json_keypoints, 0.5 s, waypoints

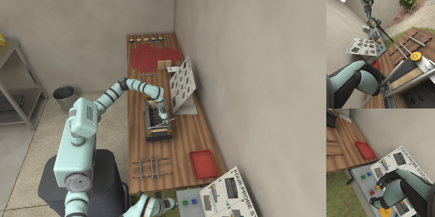R 489 -353 1050, 0 0 -100, 96 28 0, 33, tips 13 17 105, 20 62 105, 5 62 106. L 542 166 1033, 8 1 -100, -27 96 -1, 5, tips 13 -30 104, 18 -48 105, 3 -48 105. Base. Camera 430 -666 2026, 9 69 -72, 99 -13 0
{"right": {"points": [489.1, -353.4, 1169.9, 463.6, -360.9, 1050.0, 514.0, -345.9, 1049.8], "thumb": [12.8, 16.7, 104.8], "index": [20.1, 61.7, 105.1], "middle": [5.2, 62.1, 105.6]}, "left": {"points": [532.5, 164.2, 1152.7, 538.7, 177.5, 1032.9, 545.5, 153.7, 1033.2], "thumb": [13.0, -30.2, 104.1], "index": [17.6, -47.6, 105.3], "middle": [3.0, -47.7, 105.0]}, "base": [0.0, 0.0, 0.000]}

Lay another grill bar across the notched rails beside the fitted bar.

{"right": {"points": [488.0, -352.2, 1170.2, 463.1, -360.5, 1050.2, 513.8, -345.5, 1050.2], "thumb": [11.6, 16.6, 103.8], "index": [19.7, 62.2, 105.1], "middle": [5.0, 61.3, 105.1]}, "left": {"points": [501.0, 216.6, 1133.2, 511.7, 226.3, 1013.7, 511.8, 206.3, 1013.7], "thumb": [13.9, -38.3, 101.5], "index": [17.1, -41.6, 102.9], "middle": [4.0, -45.7, 104.0]}, "base": [0.0, 0.5, 0.000]}
